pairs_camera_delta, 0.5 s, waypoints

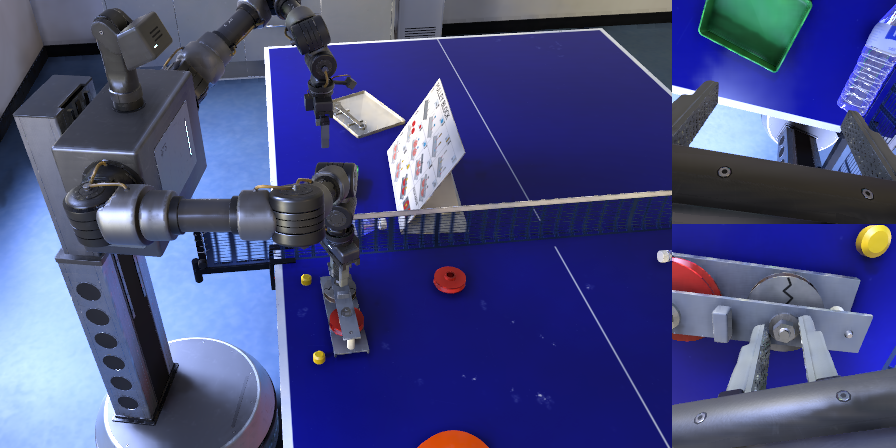R 9 128 1562, 1 78 63, -49 -55 68, 27. L -38 -254 1786, 1 78 63, 15 62 -77, 110. Camera 1160, -1 -78 -63

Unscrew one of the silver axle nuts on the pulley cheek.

R: position x=+0 y=+0 z=+0 rotation rx=-0.5 ry=-13.7 rz=-11.4 grip=-18 | L: position x=+0 y=+0 z=-1
